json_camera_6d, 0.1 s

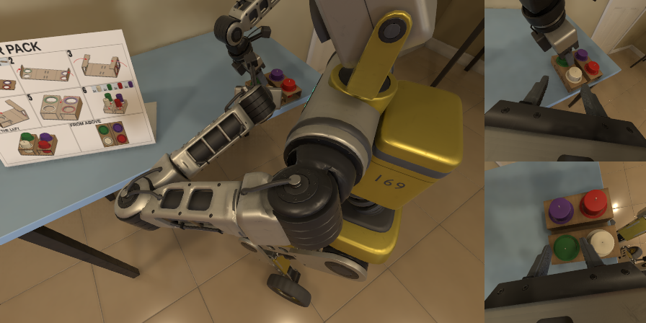R 54 -284 770, 43 26 87, 56 67 -48, 54. L 47 -196 644, 9 -40 91, 100 6 -7, 62. Base. Camera 1336, -2 -57 -82
{"right": {"position": [0.054, -0.284, 0.770], "rotation": [0.707, -0.692, -0.144, 0.562, 0.675, -0.478], "gripper": 0.054}, "left": {"position": [0.047, -0.196, 0.644], "rotation": [0.031, -0.913, -0.406, 0.995, 0.065, -0.069], "gripper": 0.062}, "base": [0.000, 0.000, 0.000]}

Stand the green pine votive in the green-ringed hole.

{"right": {"position": [0.051, -0.310, 0.747], "rotation": [0.708, -0.691, -0.143, 0.562, 0.675, -0.477], "gripper": 0.057}, "left": {"position": [0.047, -0.196, 0.643], "rotation": [0.032, -0.913, -0.406, 0.996, 0.065, -0.068], "gripper": 0.062}, "base": [0.000, 0.000, 0.000]}
